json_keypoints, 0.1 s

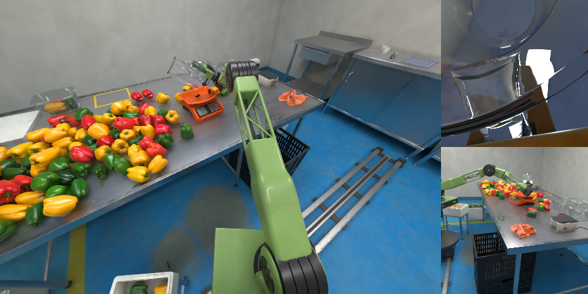R 1039 418 1127, -22 81 55, -96 -27 0, 21. Base. Camera 20 198 1449, 68 3 -73, 4 -100 0
{"arm": {"points": [1065.6, 321.1, 1060.9, 1058.7, 423.4, 1126.6, 1019.4, 412.5, 1126.7]}, "base": [0.0, 0.0, 0.000]}

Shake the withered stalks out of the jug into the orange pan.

{"arm": {"points": [1053.5, 293.0, 1077.8, 1036.3, 396.8, 1136.4, 1015.6, 391.2, 1136.3]}, "base": [0.1, 0.0, 0.000]}
